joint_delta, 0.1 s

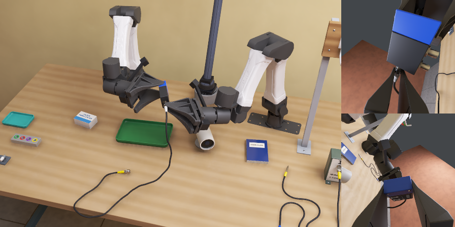R joints 15 1 138 -57 20 109, 325 -48 255, 9 99 5, 17 -7 98, 49. L joints 29 9 143 -77 70 106, 396 3 247, 63 -73 24, 1 -31 -95, 13. Camera 1317 432 1042, -71 -32 -63, -39 92 -3

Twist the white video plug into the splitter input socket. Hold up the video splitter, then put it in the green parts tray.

R499500500500506500490 L500500500495500503511
